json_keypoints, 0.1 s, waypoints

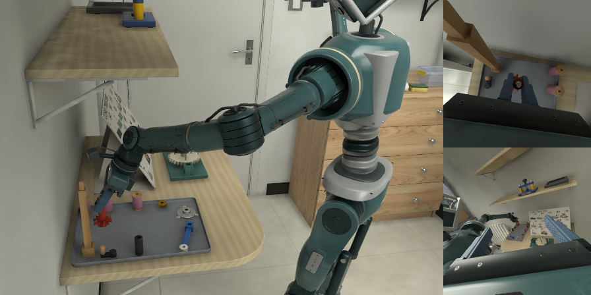R 355 -270 572, 27 96 -7, 95 -28 -12, 110. L 454 608 110, 37 35 -86, 69 -73 0, 17. Base. Camera -305 1224 729, 49 -76 -43, -83 -56 4
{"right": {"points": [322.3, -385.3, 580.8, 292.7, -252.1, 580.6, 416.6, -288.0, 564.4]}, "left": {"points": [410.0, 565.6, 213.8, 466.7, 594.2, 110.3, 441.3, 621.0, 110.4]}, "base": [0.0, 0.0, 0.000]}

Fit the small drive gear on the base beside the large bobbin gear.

{"right": {"points": [322.2, -385.5, 581.0, 292.5, -252.3, 580.8, 416.4, -288.2, 564.6]}, "left": {"points": [404.1, 543.3, 235.6, 454.5, 578.6, 132.1, 440.6, 593.0, 132.2]}, "base": [-0.7, 0.1, 0.000]}
